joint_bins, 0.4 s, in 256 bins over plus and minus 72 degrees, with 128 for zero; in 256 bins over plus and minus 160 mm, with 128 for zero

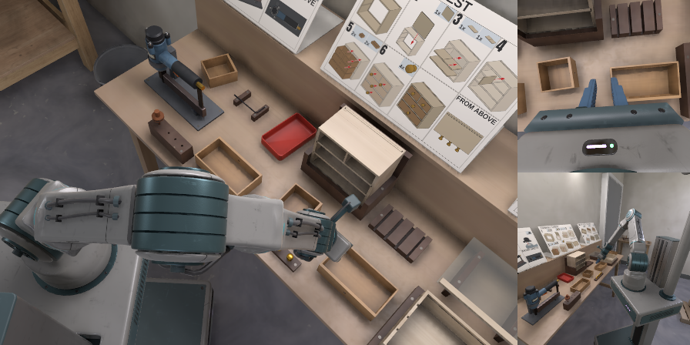R joints 114 43 32 116 11 4 120, 151 -525 112, 35 -35 -87, -69 -72 0, 25. Torso joints 603. Base. Camera -240 -341 1030, 51 -2 -86, 4 -100 4

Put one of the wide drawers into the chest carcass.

133 136 128 127 126 124 123 58 128 128 128 128
